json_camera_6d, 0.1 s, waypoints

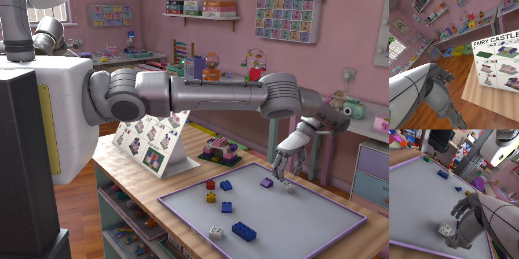R 319 153 1190, -1 93 36, -91 15 -40, 53, tips 13 16 134, 26 85 135, 7 85 135, -11 43 71. L -463 -179 1358, 0 93 36, -10 35 -93, 104, tips 9 10 133, 25 -112 135, 6 -113 135, -11 -113 131. Base. Camera 634, 0 -93 -36
{"right": {"position": [0.319, 0.153, 1.190], "rotation": [0.424, 0.333, -0.842, -0.906, 0.146, -0.398], "gripper": 0.053, "thumb": [0.013, 0.016, 0.134], "index": [0.026, 0.085, 0.135], "middle": [0.007, 0.085, 0.135], "ring": [-0.011, 0.043, 0.071]}, "left": {"position": [-0.463, -0.179, 1.358], "rotation": [0.995, 0.040, -0.095, -0.102, 0.353, -0.930], "gripper": 0.104, "thumb": [0.009, 0.010, 0.133], "index": [0.025, -0.112, 0.135], "middle": [0.006, -0.113, 0.135], "ring": [-0.011, -0.113, 0.131]}, "base": [0.000, 0.000, 0.000]}

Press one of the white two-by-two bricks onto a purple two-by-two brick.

{"right": {"position": [0.321, 0.156, 1.189], "rotation": [0.428, 0.327, -0.843, -0.904, 0.151, -0.400], "gripper": 0.053, "thumb": [0.013, 0.016, 0.134], "index": [0.026, 0.085, 0.135], "middle": [0.007, 0.085, 0.135], "ring": [-0.011, 0.044, 0.071]}, "left": {"position": [-0.463, -0.179, 1.358], "rotation": [0.995, 0.039, -0.095, -0.102, 0.354, -0.930], "gripper": 0.104, "thumb": [0.009, 0.010, 0.133], "index": [0.025, -0.112, 0.135], "middle": [0.006, -0.113, 0.135], "ring": [-0.011, -0.113, 0.131]}, "base": [0.000, 0.000, 0.001]}
